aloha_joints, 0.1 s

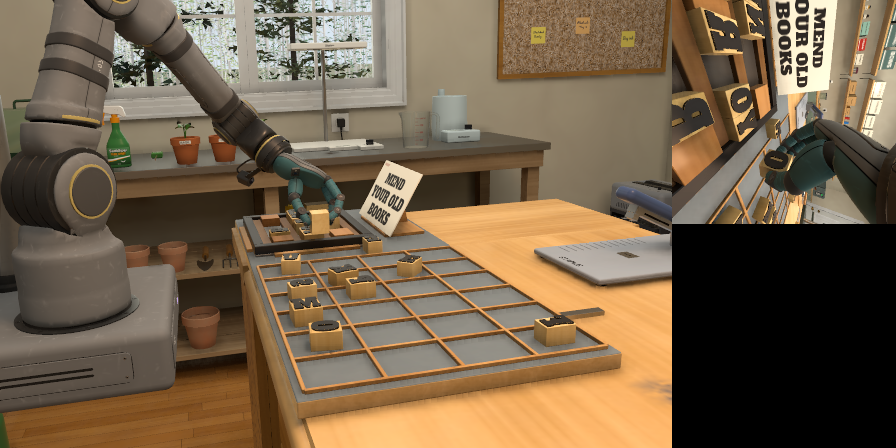R joints -51 13 -5 121 -63 61 70, 403 134 79, 2 -66 -76, 100 3 0, 23, tips 13 23 104, 18 58 105, 3 59 105. Torso joints 533. Base. Camera 224 -803 297, 21 95 -23, 97 -23 -4
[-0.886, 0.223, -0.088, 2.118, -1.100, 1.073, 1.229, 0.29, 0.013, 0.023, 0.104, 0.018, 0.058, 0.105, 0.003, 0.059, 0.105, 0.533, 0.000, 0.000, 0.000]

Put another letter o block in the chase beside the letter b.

[-0.747, 0.171, -0.143, 2.096, -1.051, 0.732, 1.110, 0.11, 0.014, 0.035, 0.101, 0.017, 0.050, 0.103, 0.004, 0.054, 0.104, 0.533, 0.000, 0.000, 0.000]
